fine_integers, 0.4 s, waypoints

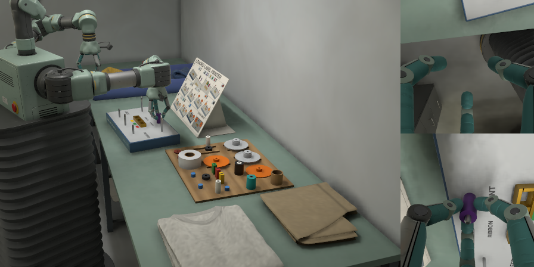R 570 -60 88, 8 -1 -100, -62 78 -5, 18, tips 0 -15 147, 16 9 147, -16 9 146. L 413 242 259, 0 0 -100, 0 -100 0, 61, tips 0 39 146, 33 -19 147, -33 -19 147. Base. Camera -624 -1699 866, 61 69 -40, 75 -66 0
57004,-6046,8822,-10124,29016,-511,1839,0,-1495,14651,1569,927,14668,-1589,933,14645,41296,24228,25882,31408,10,-32,6101,0,3858,14637,3344,-1918,14671,-3315,-1935,14674,0,0,0

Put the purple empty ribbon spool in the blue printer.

56994,-7599,14217,-10131,29015,-510,3940,0,-3037,14648,2717,1609,14656,-2714,1618,14642,41306,24224,25877,31417,10,-19,6125,0,3892,14663,3375,-1888,14682,-3285,-1886,14681,-6,-1,2
